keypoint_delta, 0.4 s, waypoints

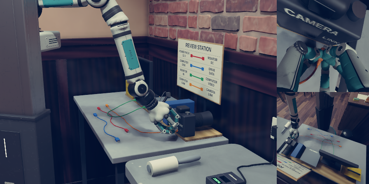R 153 499 1312, 62 77 14, -9 25 -96, 7, tips 0 -11 140, 7 -3 138, 7 7 139, -3 13 141, -12 -9 142. Base. Camera 550, 0 24 97, 100 1 0

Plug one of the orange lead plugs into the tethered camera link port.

R507502491496499510500497523t500512492i485506487m488485486r509477481l523514481 B500500500
